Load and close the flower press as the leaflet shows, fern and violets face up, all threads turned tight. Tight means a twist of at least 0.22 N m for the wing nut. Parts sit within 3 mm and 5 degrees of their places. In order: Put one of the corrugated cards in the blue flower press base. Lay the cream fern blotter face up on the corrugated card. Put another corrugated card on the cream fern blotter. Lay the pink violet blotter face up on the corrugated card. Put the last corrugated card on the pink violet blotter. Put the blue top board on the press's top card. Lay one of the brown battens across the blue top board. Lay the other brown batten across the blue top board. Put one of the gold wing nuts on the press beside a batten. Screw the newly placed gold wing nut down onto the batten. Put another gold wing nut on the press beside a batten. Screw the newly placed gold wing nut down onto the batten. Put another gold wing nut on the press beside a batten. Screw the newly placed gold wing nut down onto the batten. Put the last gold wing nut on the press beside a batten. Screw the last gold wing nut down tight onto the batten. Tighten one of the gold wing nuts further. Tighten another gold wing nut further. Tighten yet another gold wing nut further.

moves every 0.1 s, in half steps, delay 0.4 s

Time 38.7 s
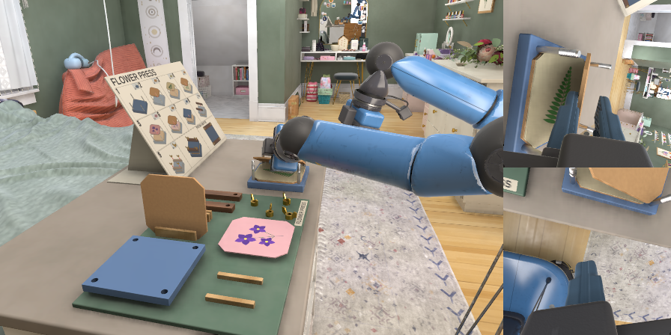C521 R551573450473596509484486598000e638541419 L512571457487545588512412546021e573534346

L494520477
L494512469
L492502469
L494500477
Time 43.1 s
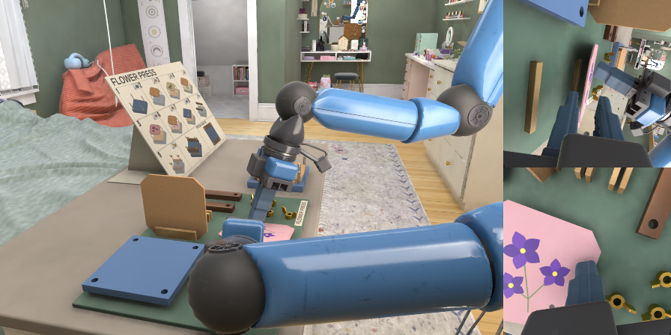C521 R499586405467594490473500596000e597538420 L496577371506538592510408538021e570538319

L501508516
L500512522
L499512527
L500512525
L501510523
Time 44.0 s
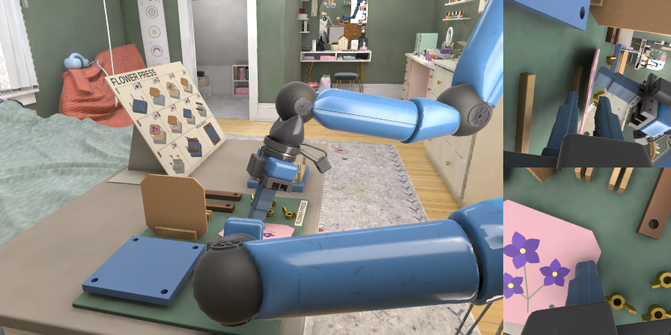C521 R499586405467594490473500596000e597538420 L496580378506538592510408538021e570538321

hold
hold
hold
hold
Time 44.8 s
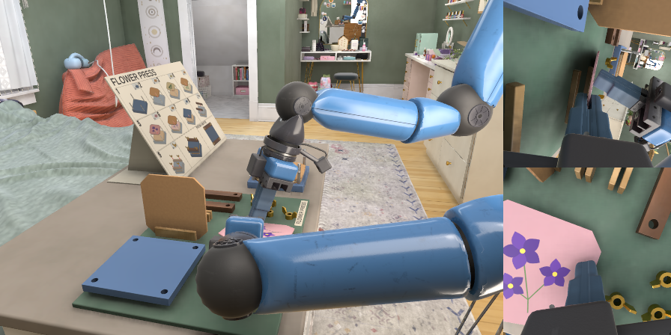C521 R499586405467594490473500596000e597538420 L496581381506537593509407537003e569538321

R503464511 L501490503
R502454513 L503480504
R502450513 L503472504
R502450513 L501466503
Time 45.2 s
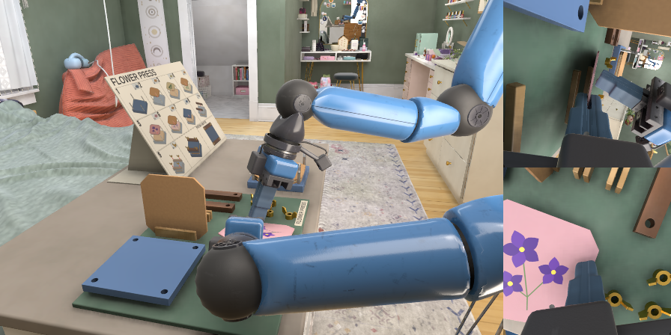C521 R499583406467594490473500596000e597538420 L496580381506537593509407536002e569538321

R503454511 L499466502500500500500
R502466505 L500474500
R501478503 L502484501
L500492500
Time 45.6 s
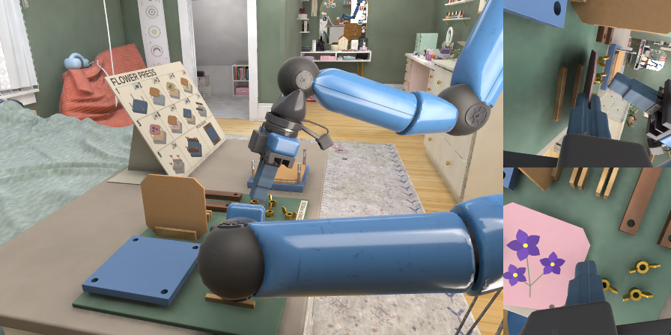C521 R500573409467594490473500596000e596537421 L496575382506539592510408538001e571538321

hold
hold
R500498500
R501498503 L502498501
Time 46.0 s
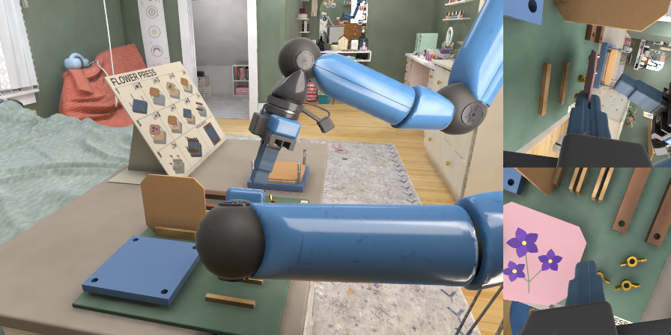C521 R500568410467594490473500596000e595537421 L496571382506538592510408538001e572539321

R504498514500504500500 L503494511
R509496530502510501500 L506490523
R516492556504518502500 L509482543
R523490580504526502500 L514474564497500501500
R530490597504530502500 L517468579
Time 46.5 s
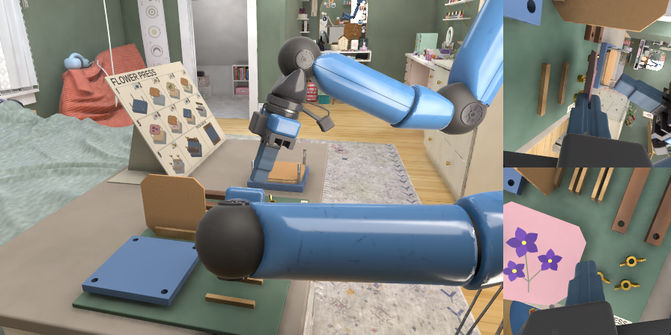C521 R500567410467594491473500596000e595537421 L496570383506538592510408538001e572539322

R534492604503532499500 L520466587497500501500
R534496604503532499500 L518468591495500502500
R531498604500532500500 L518470591495500502500
R531502604500530500500 L519474592493500501500
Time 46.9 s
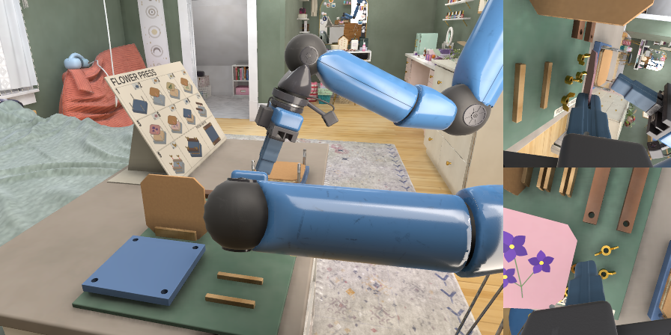C521 R504566424465594498489498599000e600539425 L499566394506540592510408539001e574539325

R533504605500530500500 L519478592492500503500
R534508604500532500500 L519480593492500503500
R534510604500532500500 L519482592492500503500
R534514604500532500500 L519486592490500502500
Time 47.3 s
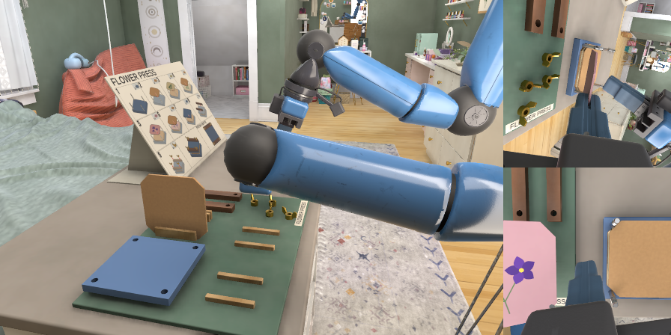C521 R512565448466594507513498599000e605540429 L503559414505543590511410543001e573538331

R533516601499530502500 L519490592487500502500
R529518595499528502500 L518494586489500503500
R526518584499526502500 L516498576490500502500
R520514560502518501500 L512498554492500503500
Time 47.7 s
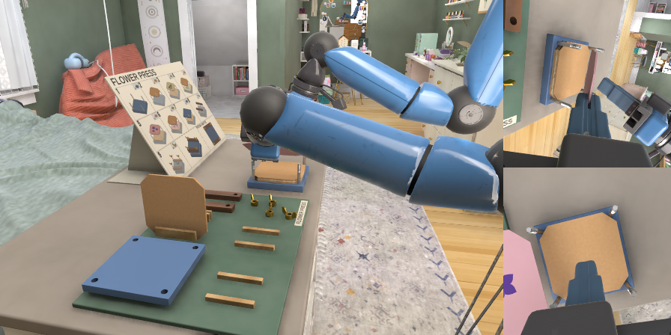C521 R519567471468594514537499593000e606540433 L507555435505550587513414549001e569535340

R513508536502512501500 L508498531495500502500
R505502516 L502500513
R501500503
hold
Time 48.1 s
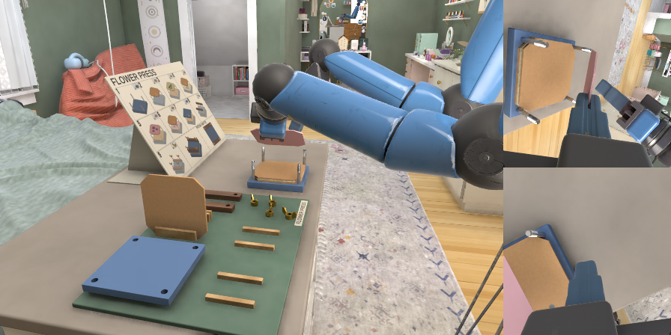C521 R525571491470594519555501584000e606539437 L511554454504557582514418556001e566530351

hold
L500506500
L502514501
L501524503
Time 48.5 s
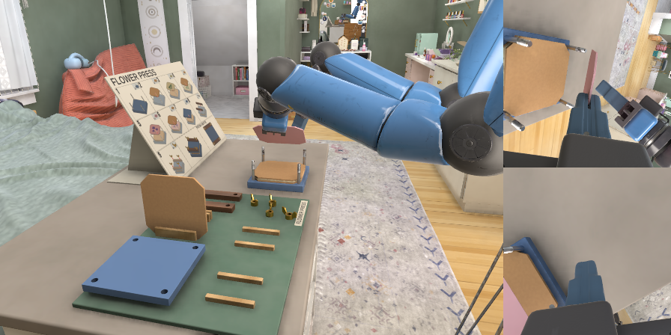C521 R527572494471593520558500582000e606539437 L512554456504558581514419557001e565530352

L502534505
L502538505
L502536505
L502528505
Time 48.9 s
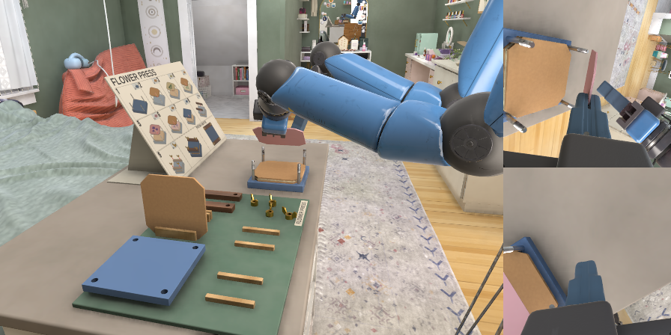C521 R527572494471593520558500582000e606539437 L512557457504558581514419557001e565530352

L501520503
L502512501
L502506501500500500518
hold
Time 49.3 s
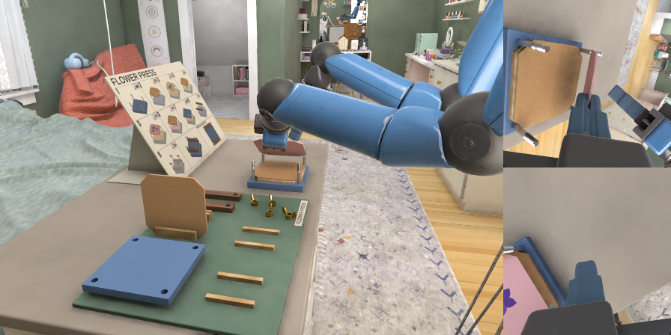C521 R526572494471593521558500582000e606539437 L512565458504558581514419557001e565529353

L500500500
L500500500
hold
hold
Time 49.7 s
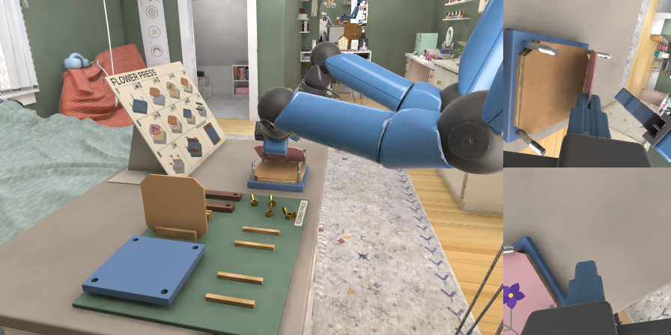C521 R526572494471593520558500582000e606539437 L512567458504558581514419557001e565529353

hold
L501504498
L500510496
L497518492
L497526489
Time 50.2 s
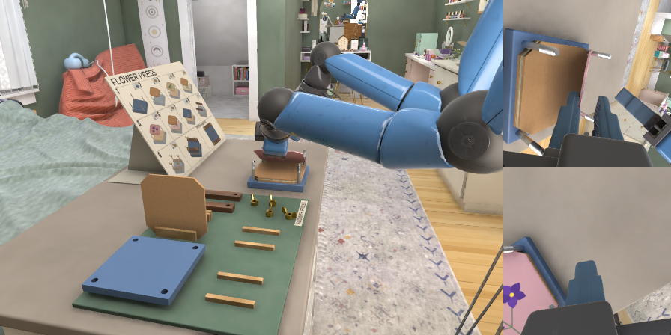C521 R526572494471593520558500582000e606539437 L512567459504558581514419557019e565529353

L497532489
L498532487
L496528482
L494522477
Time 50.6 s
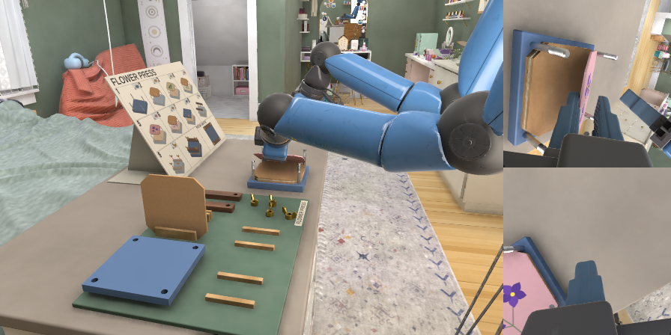C521 R527572494471593520558500582000e606539437 L512571457504558581514419557019e565529352

L493510474
L493502471
L494500477
L498500487
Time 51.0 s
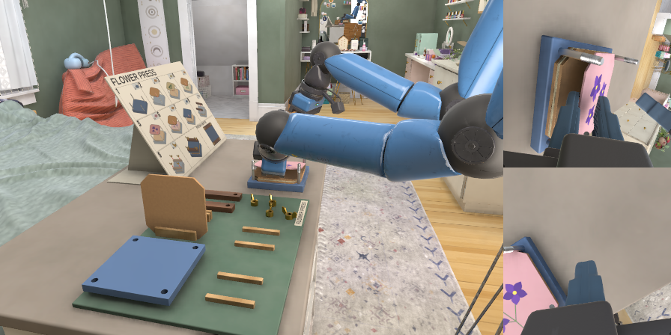C521 R526572494471593520558500582000e606539437 L511578453504558581514419557019e565530351

hold
hold
L500500500
hold
